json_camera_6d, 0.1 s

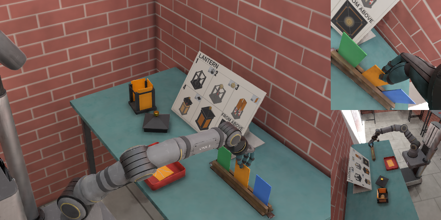R 274 193 1451, -2 83 56, 83 -30 47, 0, tips 13 32 104, 18 42 105, 4 43 105. Base. Camera 1101, 0 -82 -57
{"arm": {"position": [0.274, 0.193, 1.451], "rotation": [-0.557, -0.477, 0.680, 0.830, -0.299, 0.470], "gripper": 0.000, "thumb": [0.013, 0.032, 0.104], "index": [0.018, 0.042, 0.105], "middle": [0.004, 0.043, 0.105]}, "base": [0.000, 0.000, 0.000]}

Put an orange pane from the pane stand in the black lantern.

{"arm": {"position": [0.274, 0.171, 1.435], "rotation": [-0.557, -0.477, 0.680, 0.830, -0.299, 0.470], "gripper": 0.001, "thumb": [0.014, 0.045, 0.099], "index": [0.017, 0.034, 0.102], "middle": [0.004, 0.040, 0.103]}, "base": [0.000, 0.000, 0.000]}
